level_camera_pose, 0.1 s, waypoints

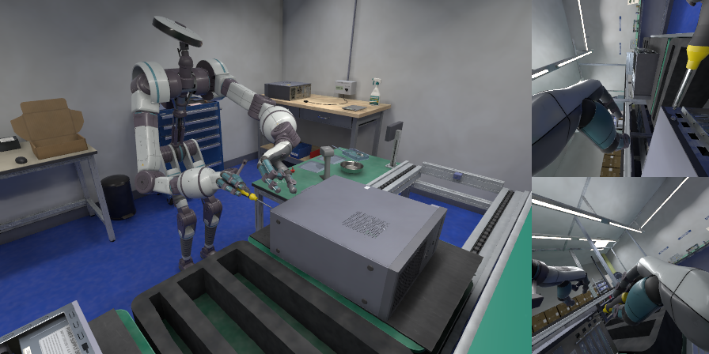R -88 482 948, 62 8 -78, -65 -51 -56, 14, tips 22 40 153, 34 73 154, 9 75 154. L 52 388 781, 38 48 -79, 76 32 56, 24, tips 21 -27 153, 22 -89 155, 9 -54 93. Base. Camera 1496, 0 41 91, 100 1 0
R478621487562508422435449444014t500500500i500500500m500500500 L513597445538548421576532556024t500500500i500500500m500500500 B500500500

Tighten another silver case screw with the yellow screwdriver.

R478621487560500420474405480001t503519494i497489496m499491496 L513597445538548420577532555023
